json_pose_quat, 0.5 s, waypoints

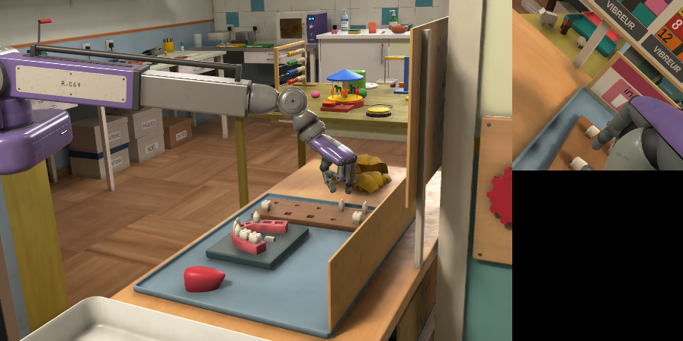R 858 -18 76, 0 0 -100, 93 -38 0, 7, tips 15 30 122, 15 66 123, 6 37 87, -8 32 78, -18 32 70. Base. Camera 786 -1348 539, -9 95 -30, 100 8 -5
{"arm": {"position": [0.858, -0.018, 0.076], "rotation": [0.000, -0.830, -0.557, 0.001], "gripper": 0.007, "thumb": [0.015, 0.030, 0.122], "index": [0.015, 0.066, 0.123], "middle": [0.006, 0.037, 0.087], "ring": [-0.008, 0.032, 0.078], "little": [-0.018, 0.032, 0.070]}, "base": [0.000, 0.000, 0.000]}

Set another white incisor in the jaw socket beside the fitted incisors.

{"arm": {"position": [0.858, -0.019, 0.053], "gripper": 0.003, "thumb": [0.015, 0.033, 0.122], "index": [0.016, 0.062, 0.122]}}
